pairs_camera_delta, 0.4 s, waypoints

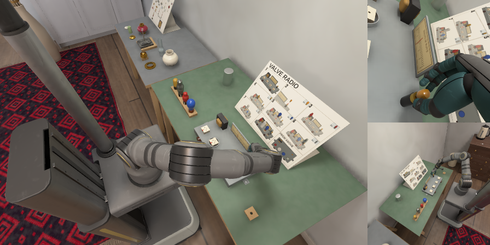R 288 148 797, 5 59 80, 22 -79 57, 20, tips 13 23 104, 20 55 105, 6 55 105. Base. Camera 835, -5 -59 -81

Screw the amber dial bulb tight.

position x=+2 y=+0 z=+0 rotation rx=-2.8 ry=-32.3 rz=-43.6 grip=-3 thumb thumb_x=+0 thumb_y=+3 thumb_z=+0 index index_x=+0 index_y=-2 index_z=+0 middle middle_x=+0 middle_y=-2 middle_z=+0 | base forward=+0 left=+0 turn_left=+0.0
